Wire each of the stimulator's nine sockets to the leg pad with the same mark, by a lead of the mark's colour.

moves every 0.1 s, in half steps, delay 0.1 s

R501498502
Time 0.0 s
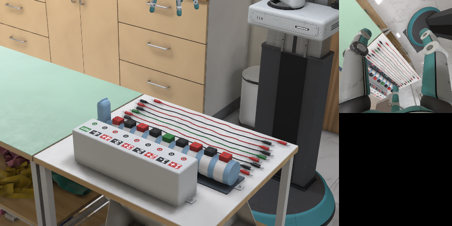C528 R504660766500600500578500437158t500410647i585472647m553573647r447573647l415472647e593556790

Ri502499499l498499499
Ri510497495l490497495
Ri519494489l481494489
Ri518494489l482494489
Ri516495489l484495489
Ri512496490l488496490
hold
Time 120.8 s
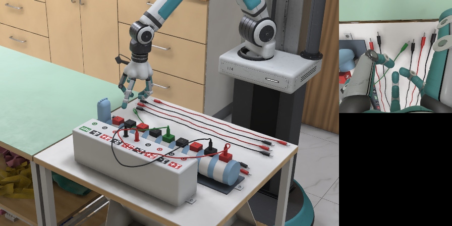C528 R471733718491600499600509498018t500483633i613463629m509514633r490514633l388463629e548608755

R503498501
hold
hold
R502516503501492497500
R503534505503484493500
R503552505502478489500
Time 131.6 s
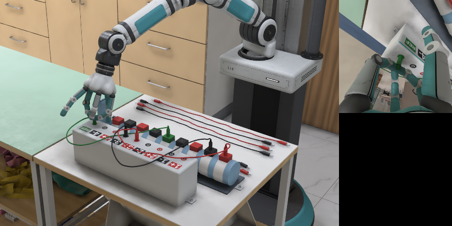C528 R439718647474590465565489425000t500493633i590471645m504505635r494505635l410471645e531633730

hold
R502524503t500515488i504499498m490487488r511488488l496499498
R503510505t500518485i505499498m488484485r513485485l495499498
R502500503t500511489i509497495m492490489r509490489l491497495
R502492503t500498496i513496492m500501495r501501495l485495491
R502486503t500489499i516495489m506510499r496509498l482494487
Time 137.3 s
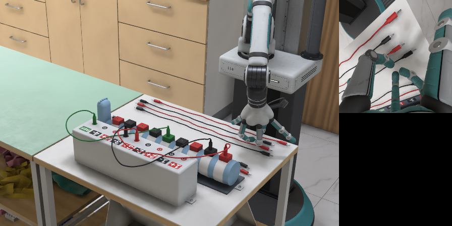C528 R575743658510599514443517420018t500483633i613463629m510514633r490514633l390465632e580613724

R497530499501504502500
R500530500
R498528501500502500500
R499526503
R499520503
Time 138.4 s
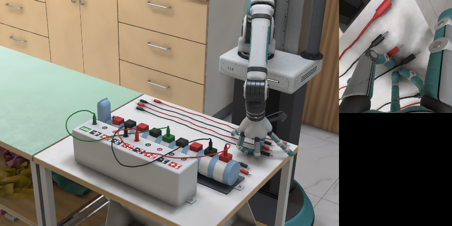C528 R575754657510599514440517422017t500483633i613463629m509513632r490513632l390465632e579618718

Rt500505500m498497501r503497501
Rt500505500r503497501
Rt500505500m497496500r503497500
Rt500505500m497496500r503496500
Rt500505500m497496500r503496500
Rt500505500m497496500r503496500
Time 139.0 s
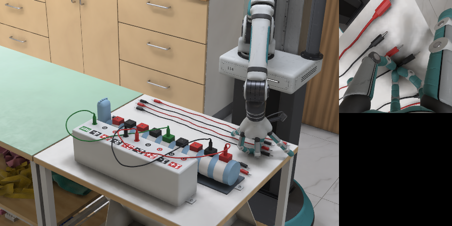C528 R575754657510599514440517422005t500490633i613463629m507508632r493508633l390465632e579618718

Rt500505500m496496501r504496501
Rt500506500m496495502r505496502
Rt500501499m495495501r506495501
Rm494494499r506495499
Rt500505496m497498497r504498497
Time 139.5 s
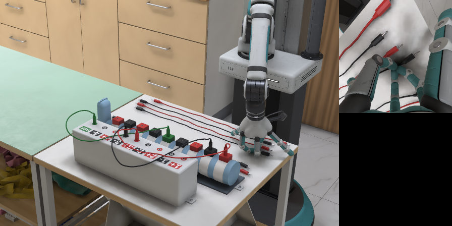C528 R575753657510599514440517422000t500491636i613463629m505505636r494504636l390465632e579618718

Rt500508495i499501501m496498496r505498496l498499498
Rt500511492i496502504m494496494r506497494l501500501
Rt500511492i493503506r507495494l504501504
R499496506i494502505m494494494l506502505
R499488506i494502505l507502505
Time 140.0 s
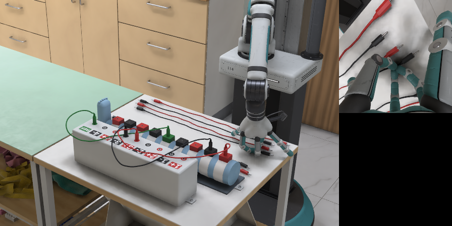C528 R575753657510599514440517422000t500492635i608465634m505505635r494504636l393465634e579617718

R496474505i494502505l506502504
R493464507i494502505l505502503
R488456511i494502504l506502504
R485454513i497501502l507502504
R488468508l507502504
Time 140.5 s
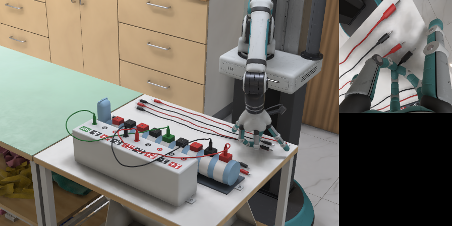C528 R573745659510599514440517422000t500493635i599468640m505506636r494504636l402468641e579613725

R496488505i498501501
Rl504501502
Ri497501502l503501501
Ri496501502l503501501
R499494503
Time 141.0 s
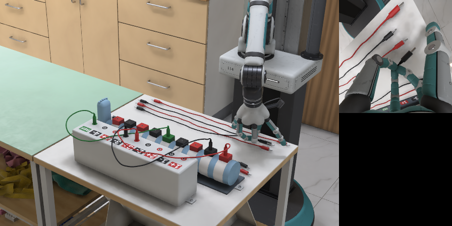C528 R572743660510598514440517422000t500493635i596469642m505506636r495504636l410471645e579612725

R498478501i498500501
R494456502500498500500i498500501
R479426502497494502500i498501501
R463404503494488506500i498501501
R442396503493482507500
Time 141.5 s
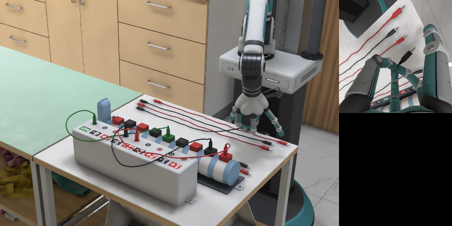C528 R567728659507599512444514419000t500493635i592470644m505506636r494504636l411471645e579607734

R426400504490476509500i498500500
R414406508489474512500
R406416510490470514500i498500501
R395438516490466517500i499501501
R385458522489464519500
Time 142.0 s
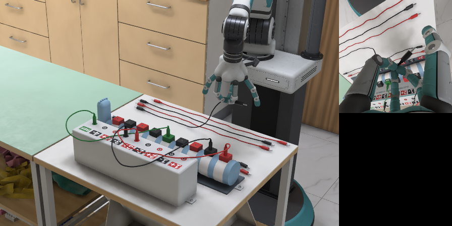C528 R543705661494600502467500406000t500493635i590470645m505506636r494504636l411471645e578601748

R378470527490462524500
R376476528491460526500
R375478526492460524500
R374478524493462526500
R373478518495462528500
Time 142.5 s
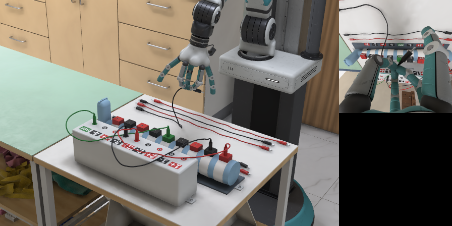C528 R508698667474596488505489401000t500493635i589471645m505506636r494504636l411471645e575600755

R372478511496462529500
R374480498497462531500
R376482487500464532500
R379484478500466532500
R388496474501470531500
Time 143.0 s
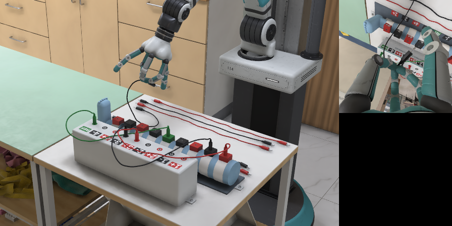C528 R473692665456586474542494409000t500493635i589471645m505506636r494504636l411471645e566602752

R414528480501478523500
R445562486501484516500
R474592493499492510500
R493604497
R502584499
